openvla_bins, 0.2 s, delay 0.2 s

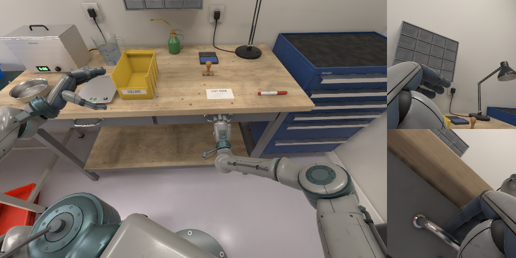R 110 -37 775, -3 -41 91, -2 -91 -42, 34, tips 15 24 122, 21 72 123, 4 72 122, -12 72 120, -28 74 108. L -282 -125 474, 90 -3 44, 3 100 -1, 93, tips 15 10 122, 21 -103 119, 4 -105 123, -13 -106 119, -28 -102 98. Camera 624, 0 -63 -77

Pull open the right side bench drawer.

128 128 128 128 128 128 93 128 128 128 128 128 128 128 128 128 128 128 128 128 128 128 128 128 128 128 128 128 255 128 128 128 128 128 128 128 128 128 128 128 128 128 128 128
